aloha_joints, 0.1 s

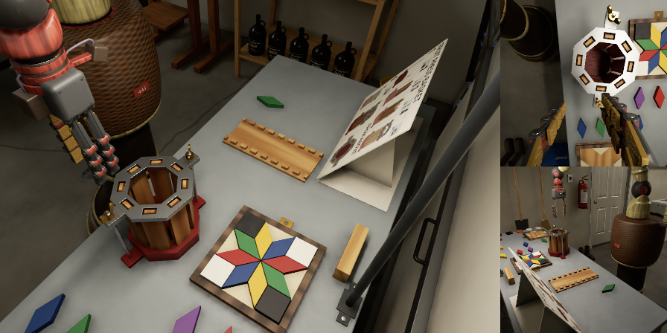R joints 39 14 31 89 0 46 50, 480 -358 278, 1 0 -100, 100 2 1, 60. Torso joints 356. Base. Camera 908 -548 719, -33 57 -75, 84 53 3
[0.677, 0.241, 0.543, 1.549, 0.007, 0.801, 0.871, 0.46, 0.356, 0.000, 0.000, 0.000]

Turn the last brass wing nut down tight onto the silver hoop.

[0.677, 0.190, 0.544, 1.593, 0.007, 0.813, 0.872, 0.46, 0.356, 0.000, 0.000, 0.000]
